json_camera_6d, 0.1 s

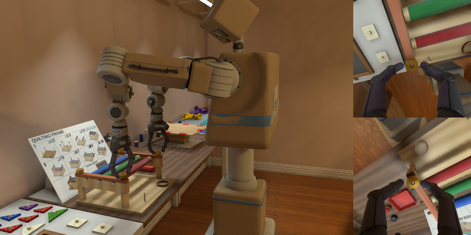R -87 154 1357, 3 98 19, -82 13 -55, 36, tips 0 -26 146, 0 26 146. L -201 207 1084, 4 98 18, 57 -17 80, 36, tips 0 26 146, 0 -26 146. Base. Camera 548, -3 -98 -18
{"right": {"position": [-0.087, 0.154, 1.357], "rotation": [0.569, 0.136, -0.811, -0.822, 0.132, -0.554], "gripper": 0.036, "thumb": [0.000, -0.026, 0.146], "index": [0.000, 0.026, 0.146]}, "left": {"position": [-0.201, 0.207, 1.084], "rotation": [-0.820, -0.076, 0.567, 0.571, -0.170, 0.803], "gripper": 0.036, "thumb": [0.000, 0.026, 0.146], "index": [0.000, -0.026, 0.146]}, "base": [0.000, 0.000, 0.000]}

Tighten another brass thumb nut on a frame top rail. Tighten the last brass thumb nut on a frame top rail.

{"right": {"position": [-0.087, 0.154, 1.357], "rotation": [0.907, 0.048, -0.418, -0.420, 0.183, -0.889], "gripper": 0.036, "thumb": [0.000, -0.026, 0.146], "index": [0.000, 0.026, 0.146]}, "left": {"position": [-0.201, 0.207, 1.084], "rotation": [-0.989, 0.007, 0.148, 0.144, -0.184, 0.972], "gripper": 0.036, "thumb": [0.000, 0.026, 0.146], "index": [0.000, -0.026, 0.146]}, "base": [0.000, 0.000, 0.000]}
